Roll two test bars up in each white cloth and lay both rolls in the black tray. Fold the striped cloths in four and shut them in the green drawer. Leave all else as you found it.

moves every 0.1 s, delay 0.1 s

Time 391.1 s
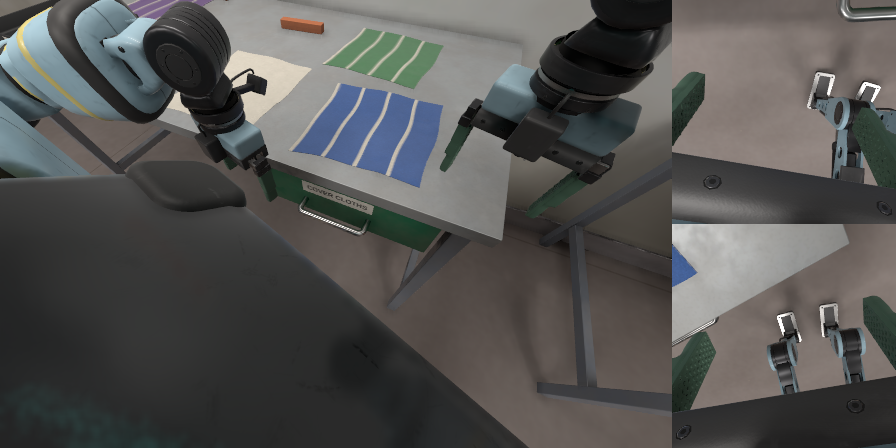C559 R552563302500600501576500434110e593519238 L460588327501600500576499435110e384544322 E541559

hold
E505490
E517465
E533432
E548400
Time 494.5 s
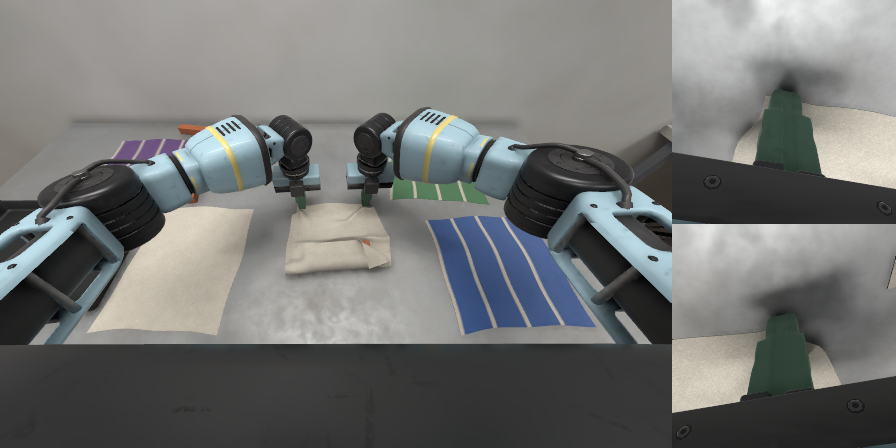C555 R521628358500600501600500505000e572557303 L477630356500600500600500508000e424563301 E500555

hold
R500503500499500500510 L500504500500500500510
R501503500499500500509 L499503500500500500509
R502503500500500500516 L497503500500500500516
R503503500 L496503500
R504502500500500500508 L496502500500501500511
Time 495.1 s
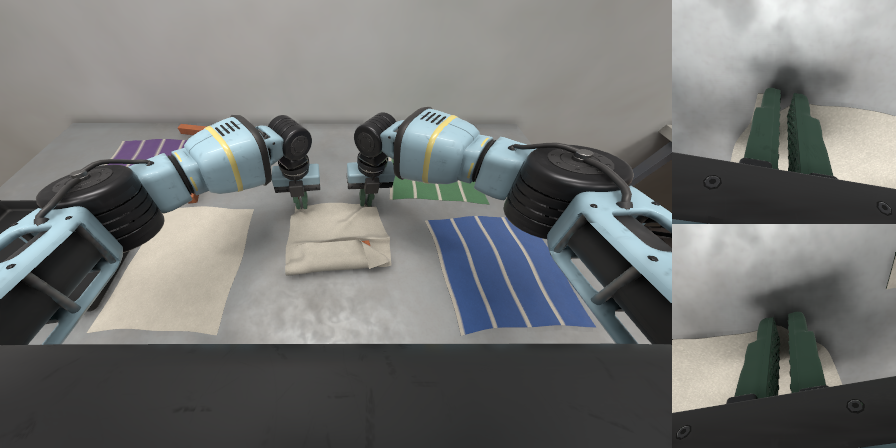C555 R521628358500600500600500505016e572557302 L476630356500600500600500509014e424563301 E500555

R505502500 L496502500
R504502500500500500509 L496502500500500500508
R504502500 L495503500
R503502500500500500508 L495503500500500501508
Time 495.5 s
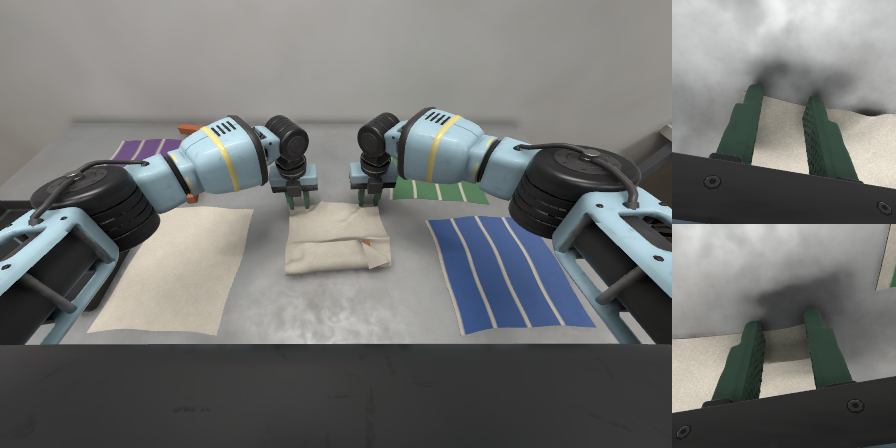C555 R523628358500600500600500505032e574557302 L475630356501600500600499508032e422563300 E500555

R504502501 L495502499
R504502501 L496502499
R503503500 L497503500
R502503500 L498503500
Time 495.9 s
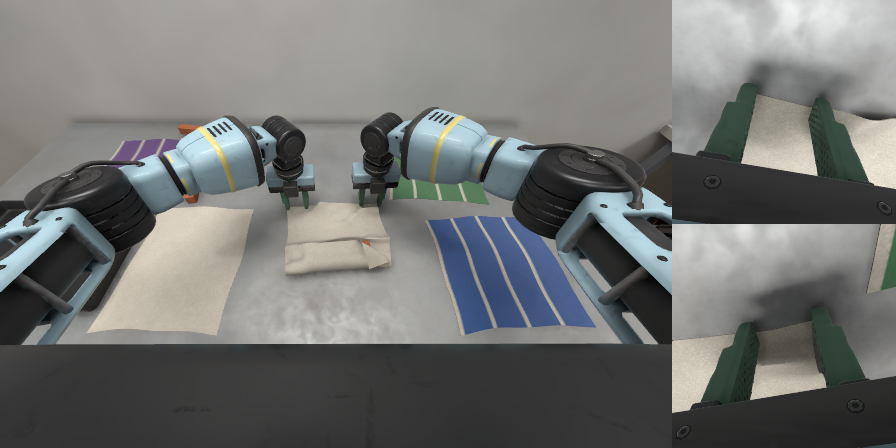C555 R525628358500600500600500505040e575557302 L473630355500600500600500508040e421563300 E500555

R502502500 L498502500
R502502500 L498503500
L498503500
hold
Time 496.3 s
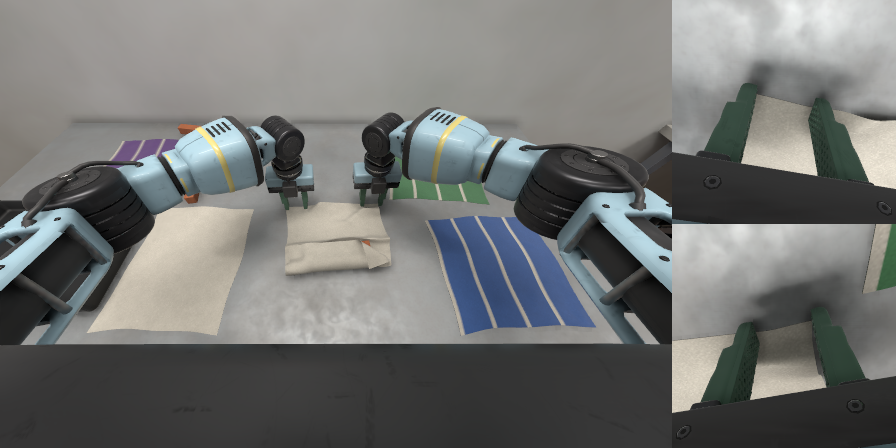C555 R525628358500600500600500505040e576557302 L473630355500600500600500508040e420563300 E500555

hold
R501501500500499500500 L499501500
R501500500500498500500 L499499500500501500500
R501496500500497499500 L499496500500503500500
R500493500500496499500 L499493501500504500500
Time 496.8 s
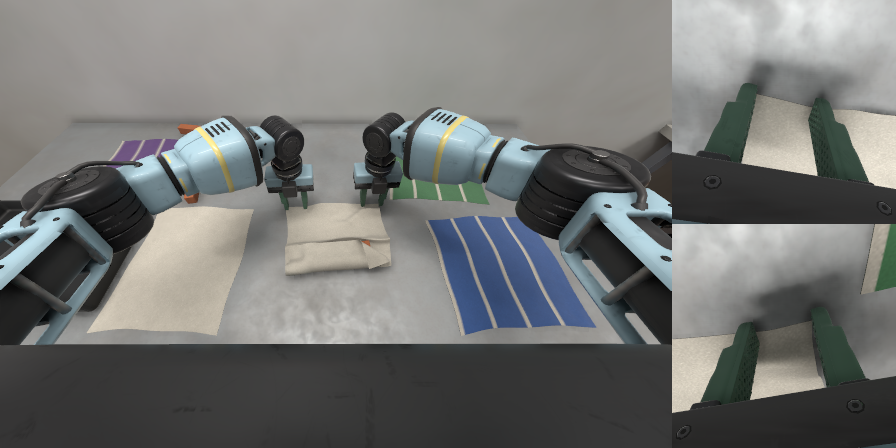C555 R525628358500600500600500506040e576557302 L472629355500600500600500507040e420563300 E500555

R499492500500493500500 L500491500500506500500
R500493499500490500500 L500492499500509500500
R500495499500488500500 L500494499500512500500
R500497499500486500497 L501497499500514500497
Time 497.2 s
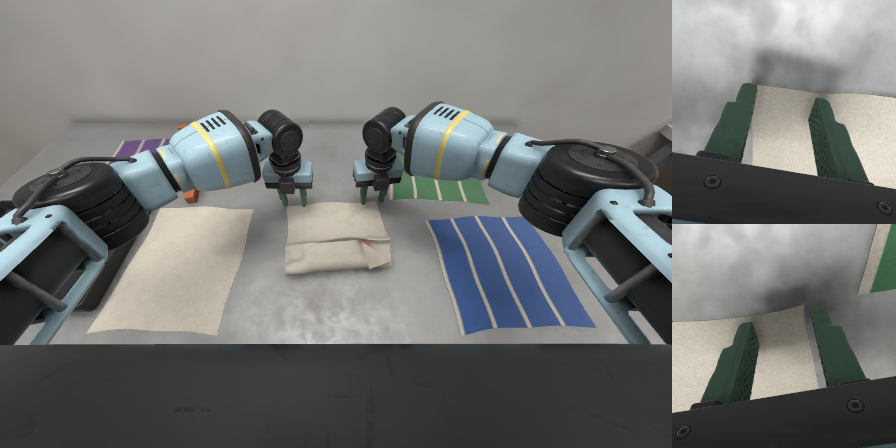C555 R525625358500600500599500517040e577556302 L472626355500600500600500498040e419562300 E500555

R500499499500484500500 L501499499500516500500
R500499499500483500500 L500500498500517500500
R499500498500483500500 L500500498500518500500
R499500498500483500500 L501500498500518500500
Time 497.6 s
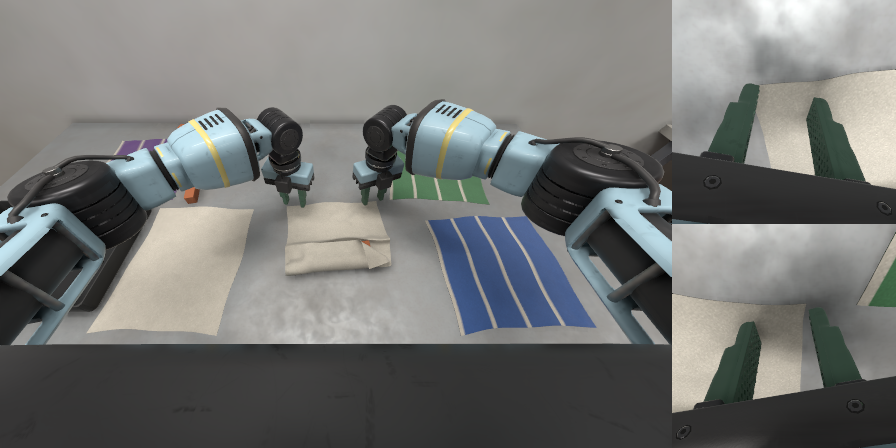C555 R525624357500600501592500539037e578555302 L472625355500600500597500474037e418561300 E500555

R500500498500483500500 L501500498500518500500
R500500498500483500497e501497501 L500500499500518500497
R500501498500483500500 L500500499500517500500e500496502
R500500499500482500500 L500500498499517500500
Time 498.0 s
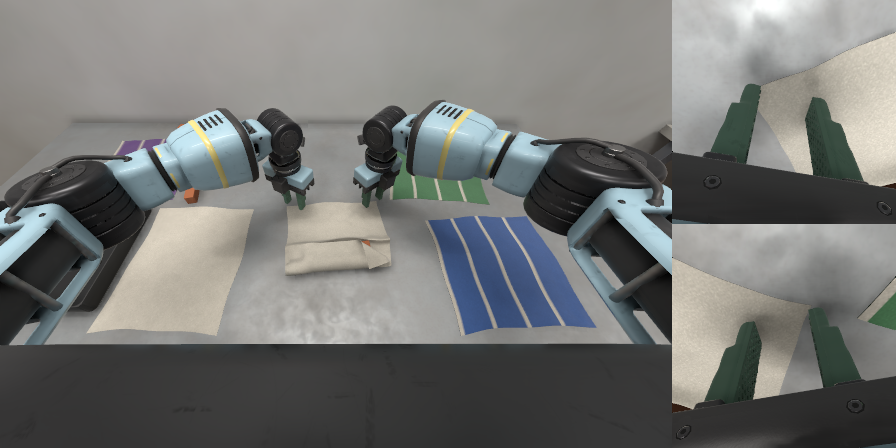C555 R525624356500600501579499562034e578555302 L473625354500600501586500449034e418561300 E500555

R500500499500482500500 L500500498500518500500
R500500498500483500500 L500500498500518500500
R500500498500483500500 L500500498500517500500
R500500498500483500497 L500500499500517500497
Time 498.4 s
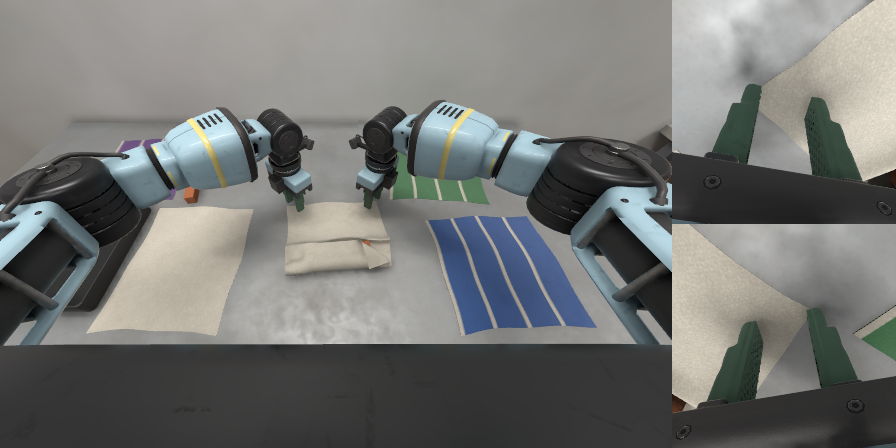C555 R525624356500600501560499580034e579555302 L473625353500600500569500428034e417560300 E500555

R499500498500483500500 L500501499500518500500
R499500499500483500497 L500500498500518500500
R500500499500483500500e500497501 L501500498500518500500
R500500498500483500500 L500500499500518500500
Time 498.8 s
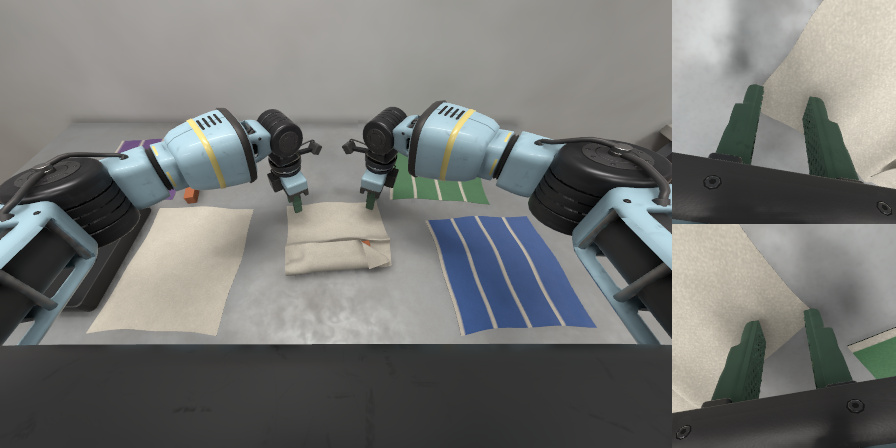C555 R525624355500600501537499593030e579555301 L473625352500600500547500412031e417560300 E500555

R500500498500482500500 L501500498500517500500e500496501
R500500498500483500500 L500500498500517500497
R500500498500485500497 L500500499500515500500
R499501499500488500497 L500500499500512500500
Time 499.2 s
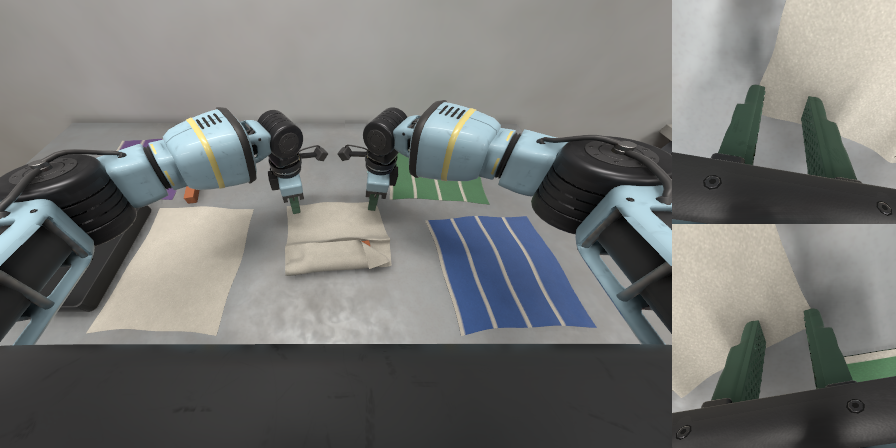C555 R525624354500600501511499599030e580554302 L473625352500600500522500402028e416559300 E500555

R499500499500491500500 L501500499500509500500
R500500499500495500500 L500500500500506500500
R501500500500498500500 L500500500
hold
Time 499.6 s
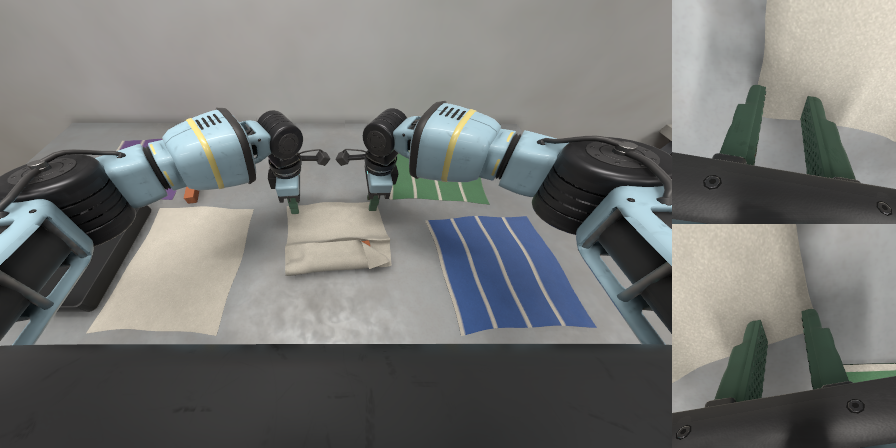C555 R525624354500600501497499600027e580554301 L473625351500600500508500400028e416559300 E500555

hold
hold
R499501501 L500501500
R498503501500501500500 L501503501
R497505502500503500500 L501505501500499500500
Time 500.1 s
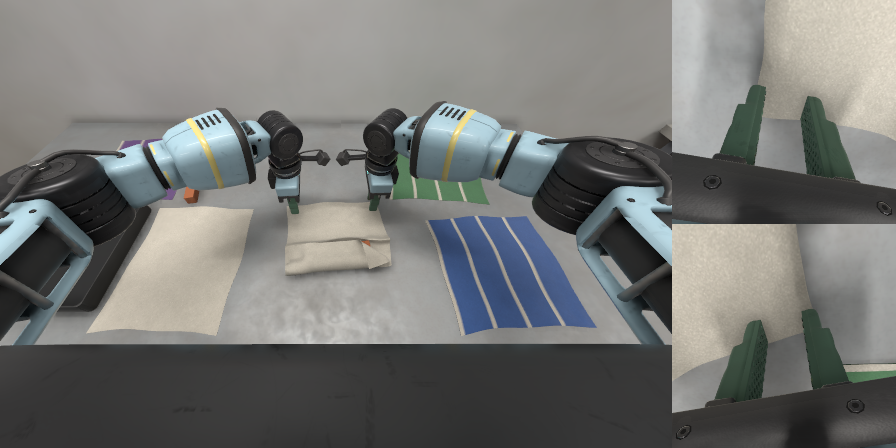C555 R525624354500600501496499600027e580554301 L473625351500600500507500400028e416559300 E500555

R497506504500503500500 L501506501
R497506504500503500500 L500507502500499500500
R497506503500503500500 L500507502500498500500
R497505503500503500500 L501506502
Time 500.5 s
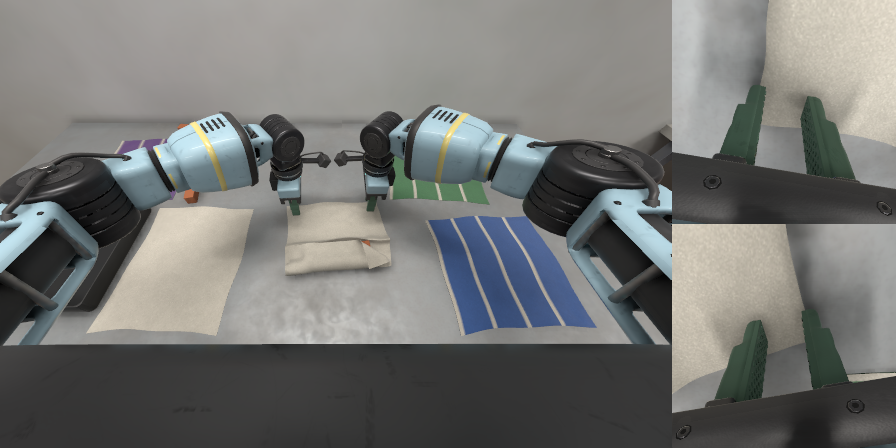C555 R524626355500600501501499600027e578556302 L473627352500600500509500400028e418560300 E500555

R498503502 L501504501
R499502501
hold
R500500500
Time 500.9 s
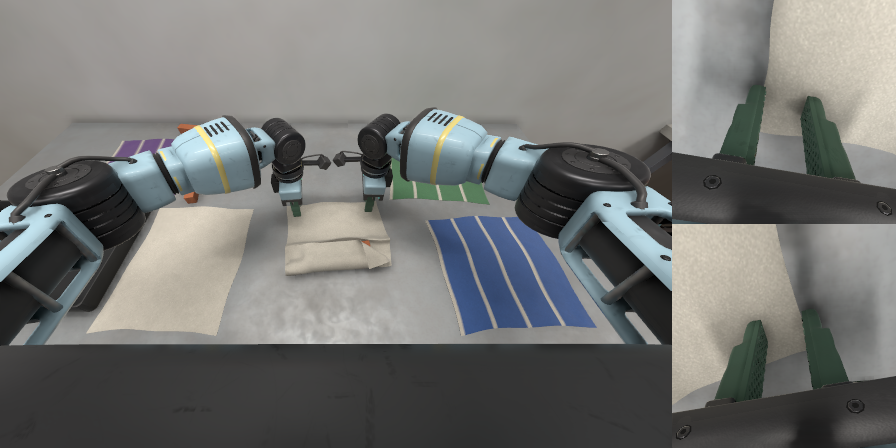C555 R523628356500600501503499600027e576557302 L474629352500600500510500401028e418561300 E500555

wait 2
R500501500 L500501500
R500503500 L500503500
R500504500 L500504500
R500504500 L500504500
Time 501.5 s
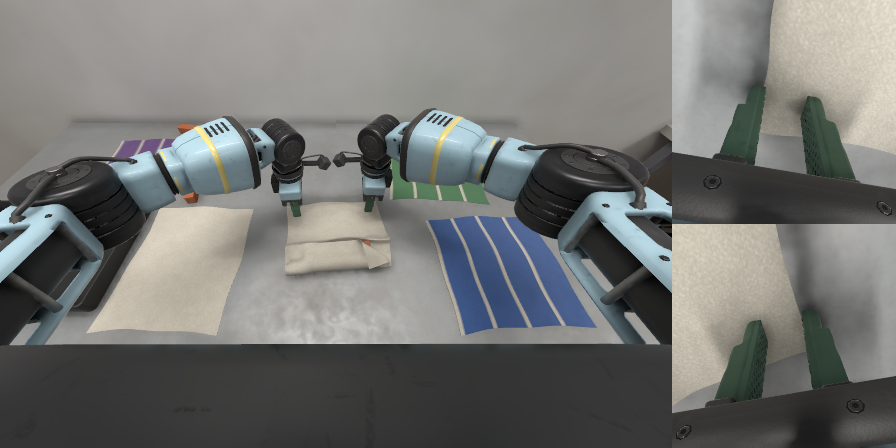C555 R523628356500600501503499600027e576557302 L474629353500600500510500401028e418561300 E500555

R500505500
L500505500
R500504500
R500504500500500500494 L500504500500500500493
hold
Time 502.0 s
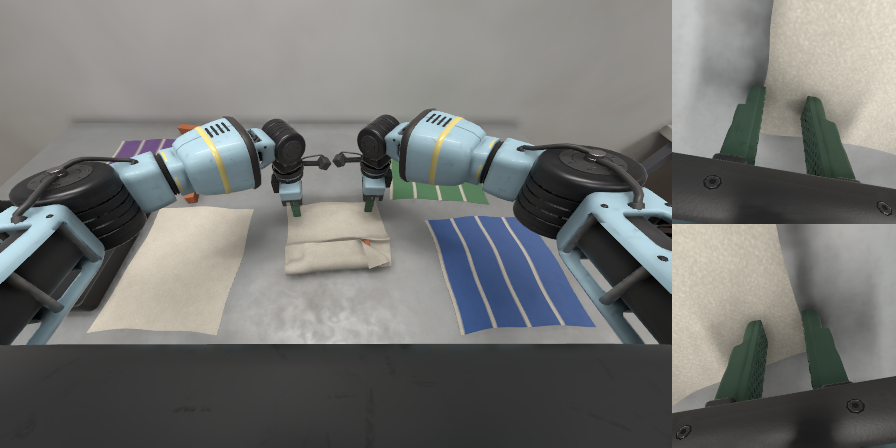C555 R523628357500600501503499600027e575557302 L474630353500600501510501401028e419561300 E500555

L500504499
hold
R500503500500501500496 L500503500500500500497
R500503499 L500504500499500500497
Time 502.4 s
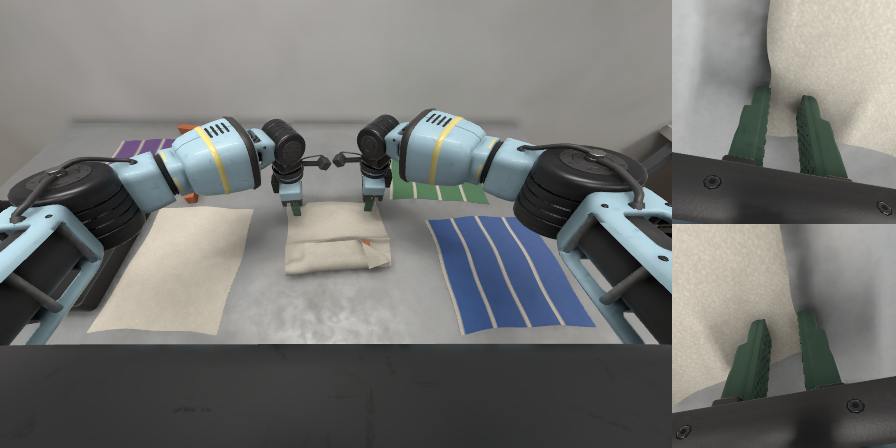C555 R523628356500600501503499600022e575557302 L474630353500600501510501401021e418561300 E500555

R501504499500500500495 L500504499500500500493
hold
R501503499500500500496 L499504499500500501497
R501504499 L499504499
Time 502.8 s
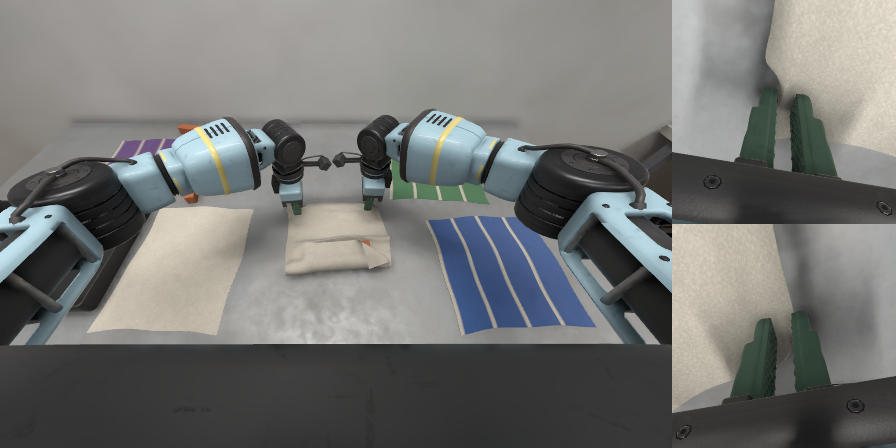C555 R522628356500600501504499600013e576557302 L474629352500600501510501401012e418562300 E500555

R501504499500500500497 L499504499499500500497
hold
R501504499499500499495 L499504499500500500495
hold
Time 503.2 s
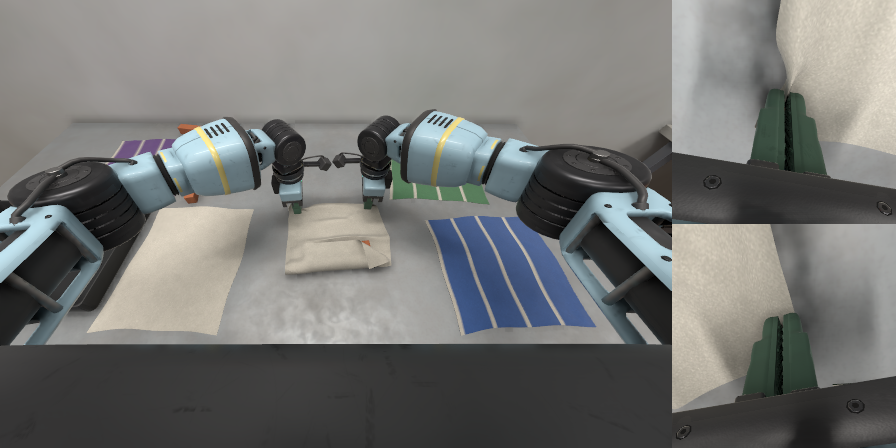C555 R522628356499600502504499600002e576557302 L474629352500600500510500400003e418562300 E500555

R501504498 L498504498
R501504498500500500500
hold
hold
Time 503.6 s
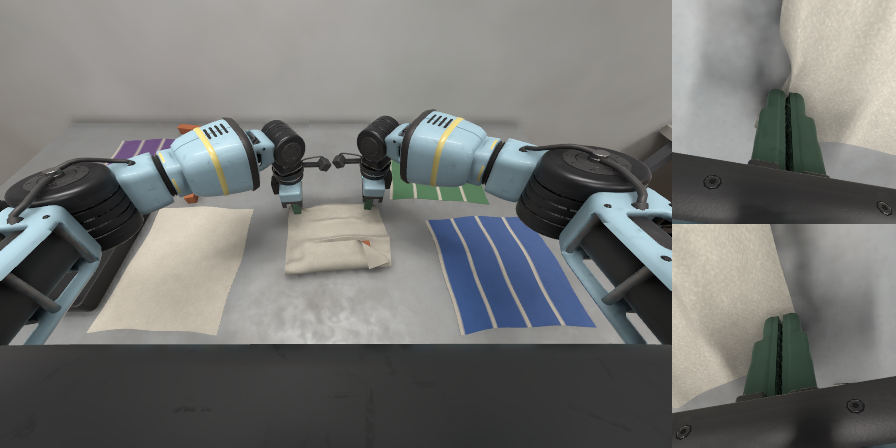C555 R522628355500600501504499600001e576557302 L474629352501600501510501400002e417562300 E500555

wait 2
R501502499 L499502499
R501499499499499500500 L499499497499500501500
R501494498499498500500 L499493496
R501488497500497499500 L499487494
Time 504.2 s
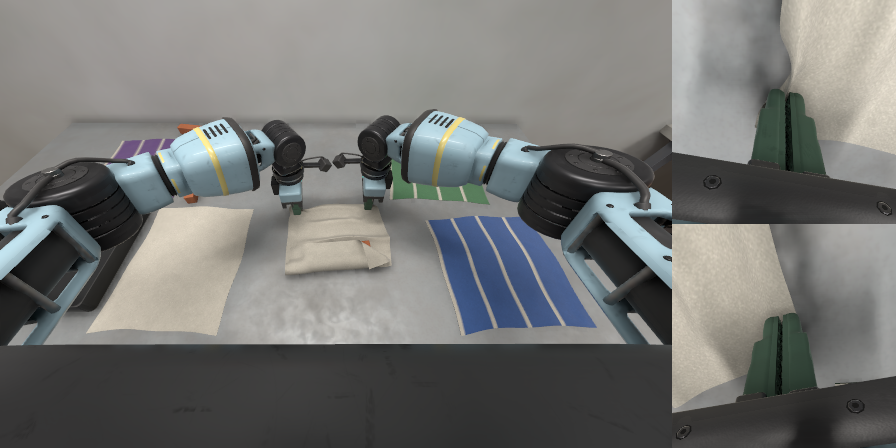C555 R523628355499600500503500600001e577557301 L474629350500600500510500400002e417561299 E500555

R501483496500497499500 L499482492500501500500
R501482495499497499500 L499481491499502500500
R501481494500497500500 L499481490500502501500
R501482492501498500500 L499482490501501501500
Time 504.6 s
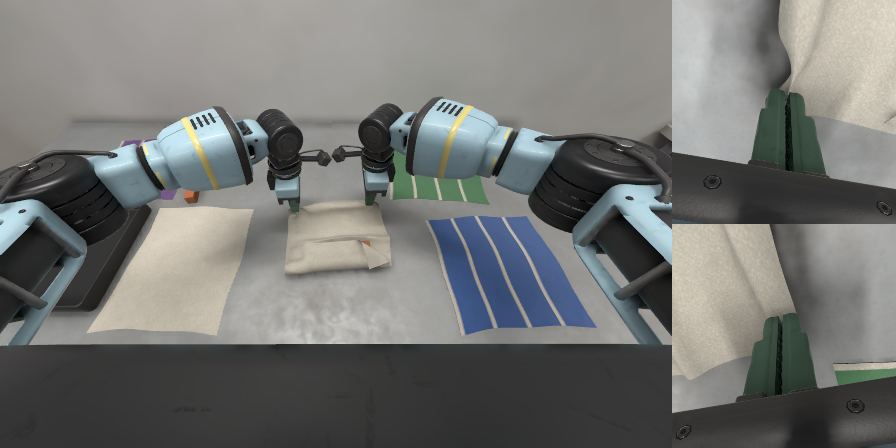C555 R523620353500600500498500600001e579554302 L474621347500600500508500400002e414558299 E500555

R501482490502499499500 L500482489502500501500
R502482489503499499500 L500482487503500500500
R502483488503500500500 L499482487503500500500
R502483487503500500500e514487497 L499482487503500500500
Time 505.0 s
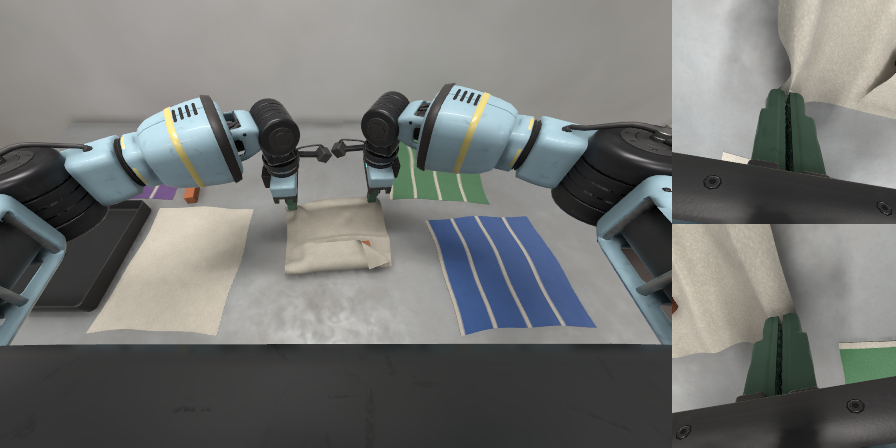C555 R523612348500600504496496600001e584549301 L474613342500600504507504400002e410555299 E500555

R502483486503500499500 L500484487503500501500e491489498
R501485486504500499500 L500485486504500501500
R502487485504500500500 L500487484504500500500
R502489483504500500500 L500489483504500500500
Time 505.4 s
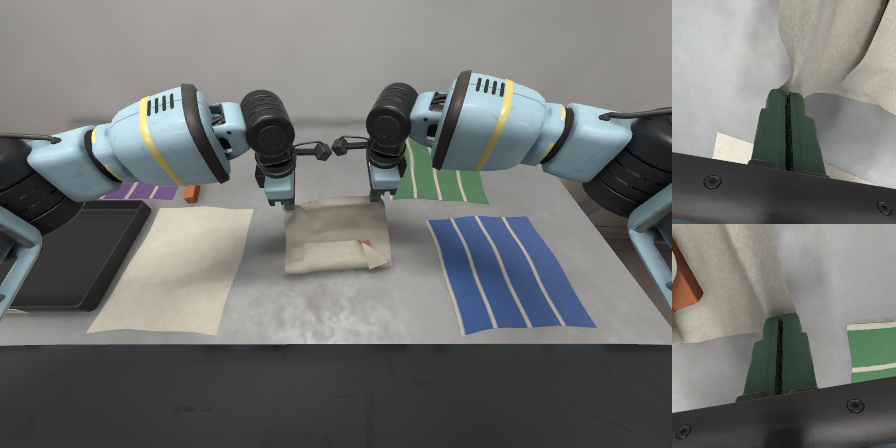C555 R523605342500599510496490599001e590544300 L474606336499599510507510401002e406551298 E500555

R502491481505501500500 L499491482505500500500
R502493480505501499500 L500492480505500501500
R502493480505500499500 L500493480505500501500
R502494480505500500500 L500494480505500500500
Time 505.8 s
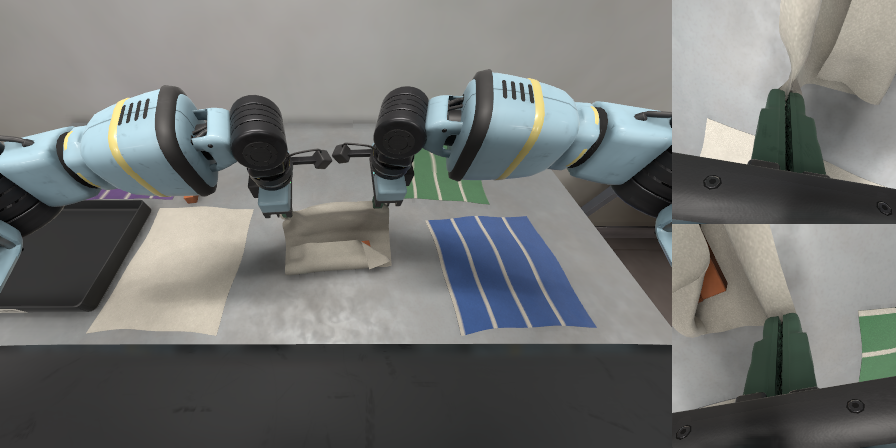C555 R523601334500598518496482598001e595542298 L475602328500598517507517402002e402549296 E500555

R502496480505500500500 L500496480506500500500
R502498480505500499500 L500498480506500501500
R502501480506500499500e506496497 L500501480506500501500
R502503480506500499500e504497498 L500503480506500500500
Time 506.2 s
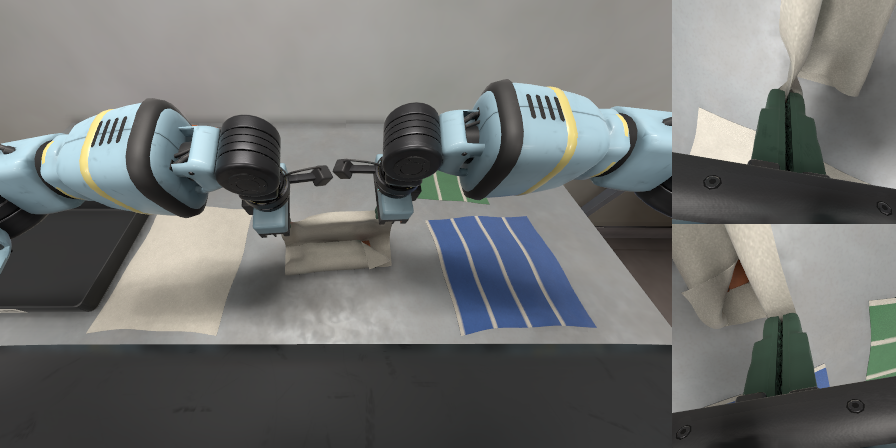C555 R524599325500597526496474597001e599541296 L475600319500597526507526404002e399549295 E500555

R502504480506501500500e504500498 L500505480506500500500e498501499
R503505480506501500500 L500506479506499500500
R503506480507500499500 L500505480507499500500
R502508480507500499500 L500508480507500501500
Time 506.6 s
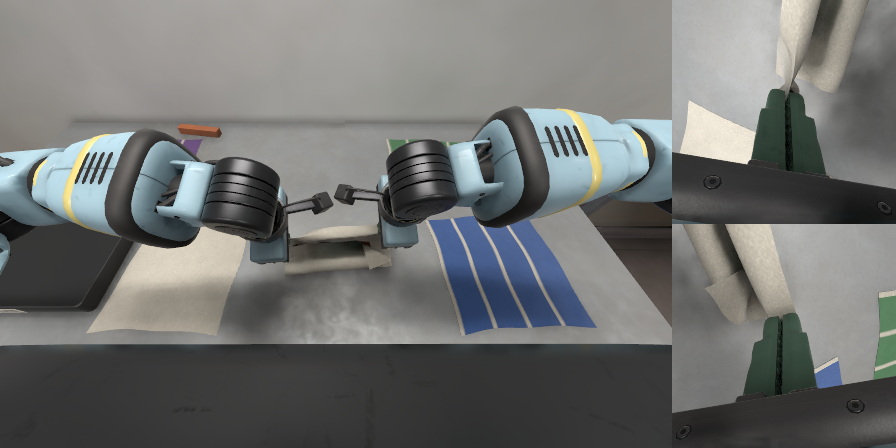C555 R524601317500594535497465593001e601541295 L475602310500594535508535407002e398550294 E500555

R502510481506500499500 L500509482506500501500
R503512482506500499500 L500511483506500501500
R503513484506501499500 L501513483506500500500
R502514485506501500500 L501515484506500500500
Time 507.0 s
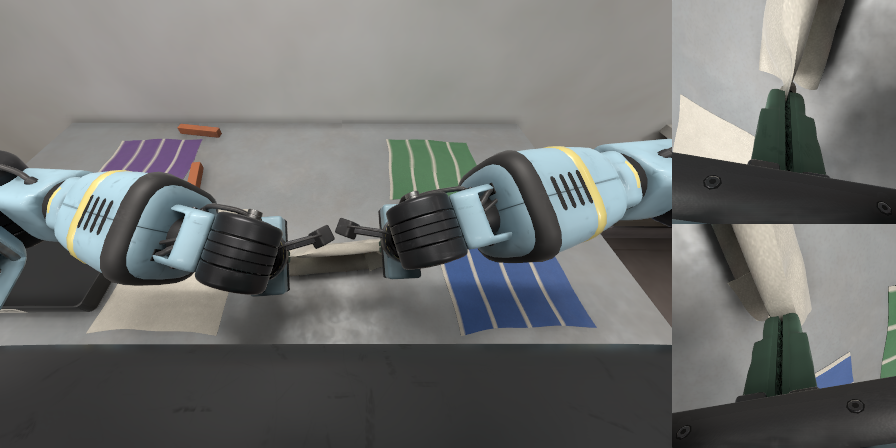C555 R525605309500590544496456589001e601544295 L476606303500590544507544411002e400553295 E500555

R502516485507500500500 L500515485507500501500
R503517485507500499500 L500515485507500501500
R503517486507501499500 L500517486506500500500
R502517488506501499500e489514503 L500518488506500500500
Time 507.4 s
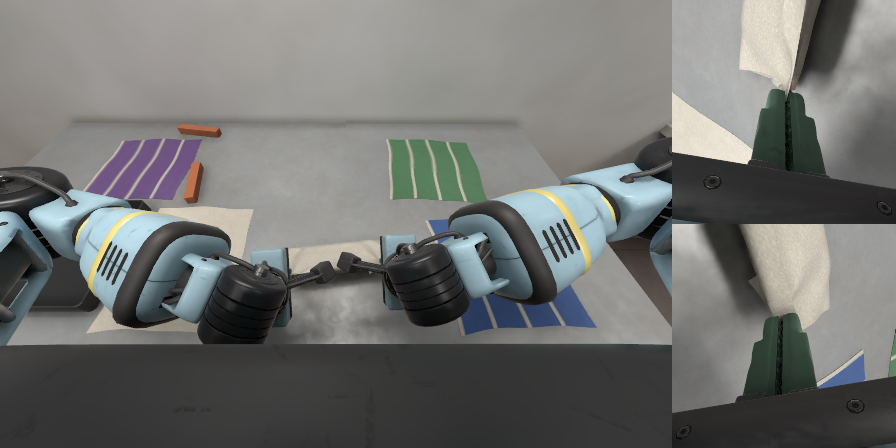C555 R525611303500585553496447585001e598550296 L476612296500585553507553415002e404560296 E500555

R501516491506500499500e490513503 L499517491506499501500
R502515493505500499500e492513501 L500514492505500501500e511511501
R502512495504501499500e494511501 L500511494504500500500e507507501
R502507497 L500507496
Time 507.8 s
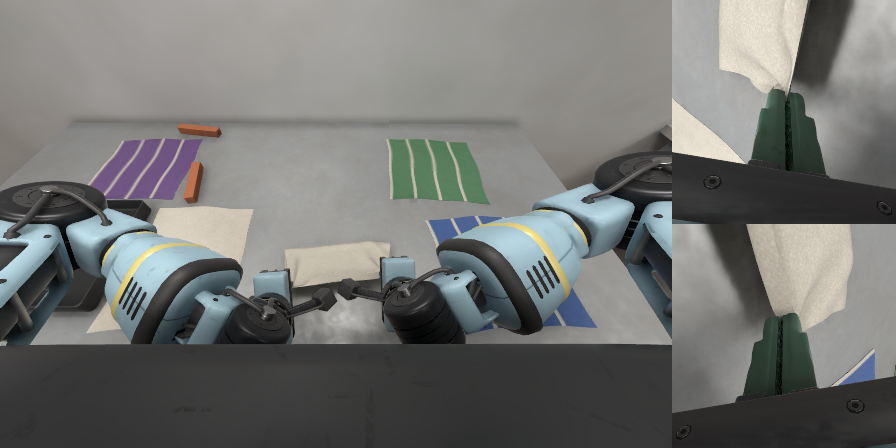C555 R525618299500580560496440580001e594556297 L477618293500580560507560420002e408566296 E500555

R501504498 L499504498
R501502499 L499502499500500501500
R501501500500500500500
hold
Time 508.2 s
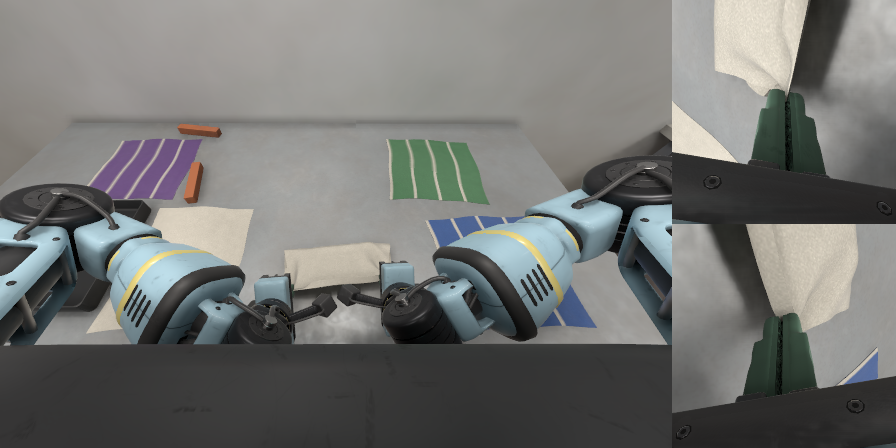C555 R525619298500579561496439579001e593558297 L477620292500579561507561421002e410567296 E500555

R502501500
hold
R501503500 L499502500
R501505501 L499505500
R501508501501501499500 L499508500
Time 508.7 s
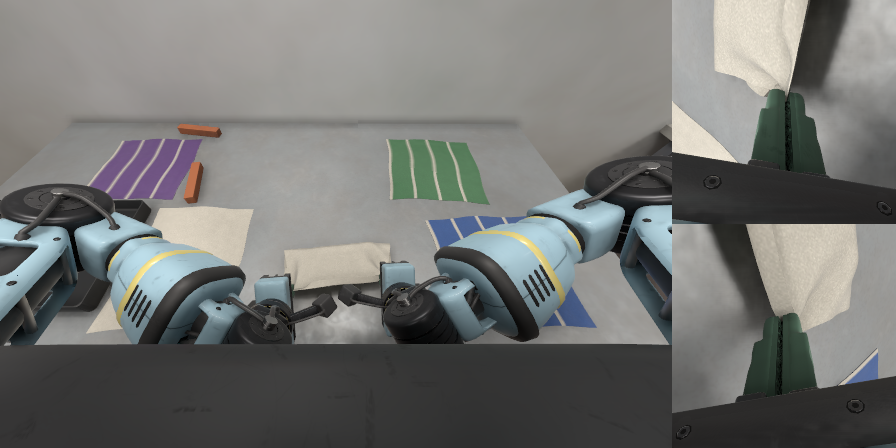C555 R525619298499579561496439579001e594558297 L477620292500579561507561421002e410567296 E500555

R501510501 L499510501501500500500
R500511501 L499511501
R500511501500500499500 L500511501
R501509501 L500509501
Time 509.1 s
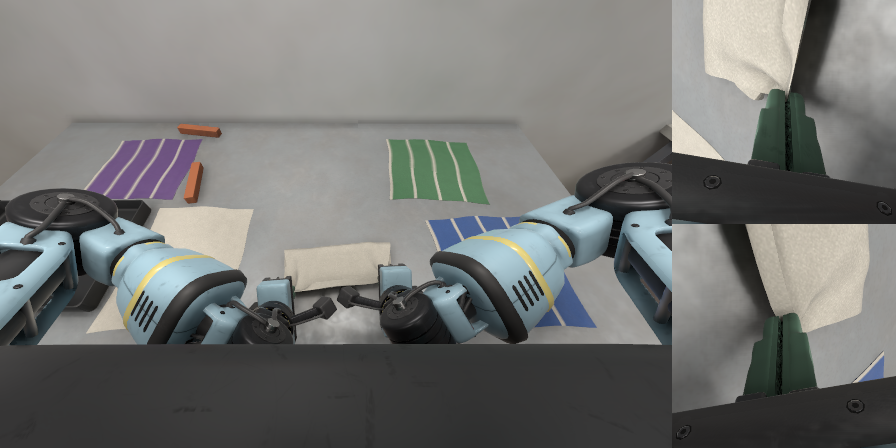C555 R525623299500579562497438579001e593560297 L477624293500579562507561421002e409569295 E500555

R501506501500500499515 L500506500500500500514
hold
R500502500
hold
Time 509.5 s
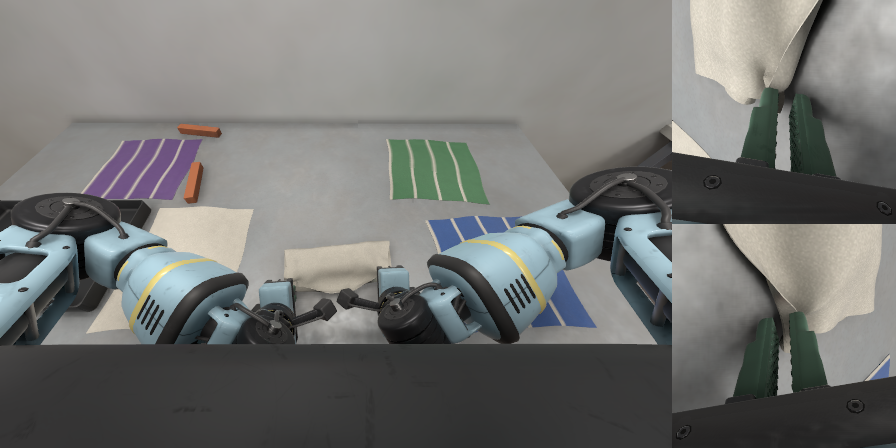C555 R525625299501579562496438579016e592561296 L477626293500579562508562422016e409570294 E500555

hold
hold
R500499498499500500500 L500500499498500500500
R500498496497500500500 L500499497496500500503
R500497495494500501500 L500497495494500500500
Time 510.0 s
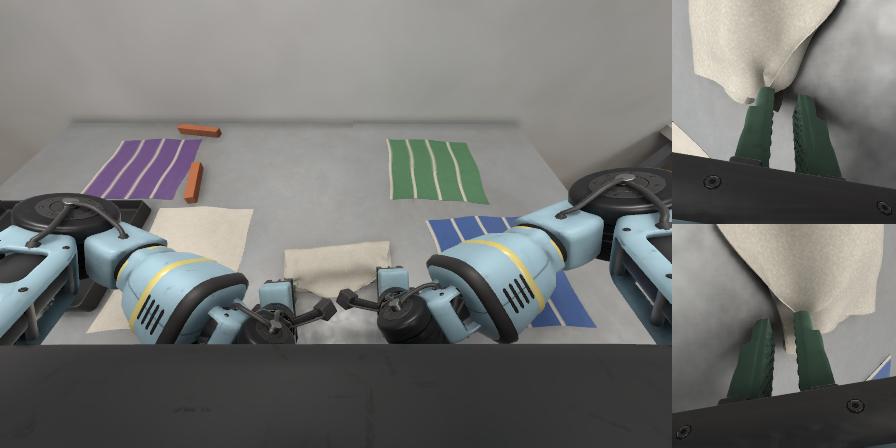C555 R525625299501579561496439579016e592561296 L477626293500579561507561421016e409570294 E500555

R500495492491500501503 L501495493492500500504
R501493490488501500503 L501493492489500501500
R502492490486500500500e510486499 L502492494487500501510
R504491492485500501500e514483497 L504491498486500500500
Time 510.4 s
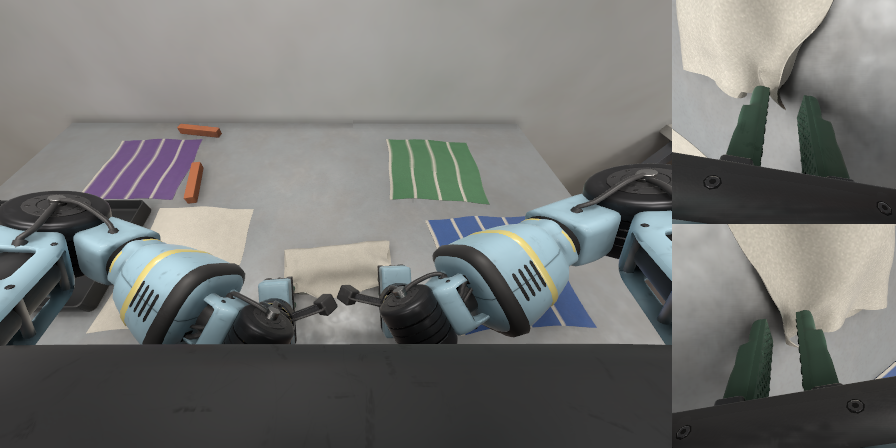C555 R525623296501586551496450586019e595559296 L477624290500586551507551414023e408568294 E500555

R506490494485500501505 L505489502486500500513
R507488496485500500500 L506486506486500500500
R508488497485500500500 L508486509487500500512
R510488498485501500500 L510487512487500500500e503485505
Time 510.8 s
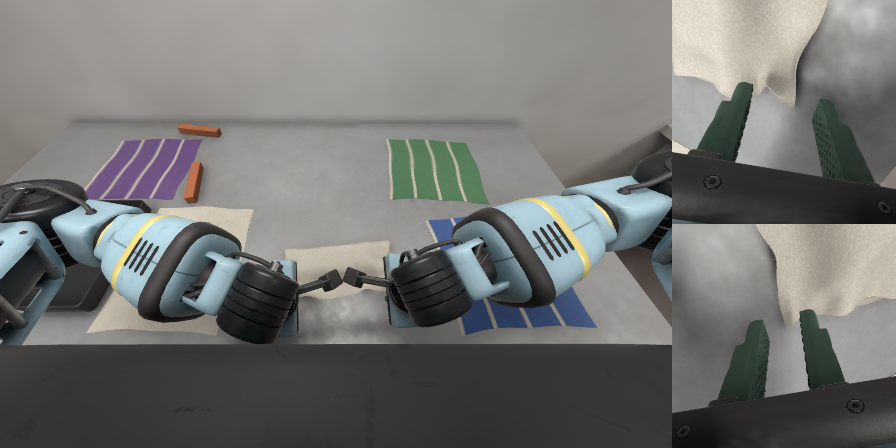C555 R528619293500595530496470595024e601552294 L479619290499595532507531405046e405563295 E500555

R512488499486501500503 L513489514488499500510
R516489502489501500500 L518491518489499500500
R520491504491501500500 L522496521491499500509
R524492506494501500500 L527500526493498500500
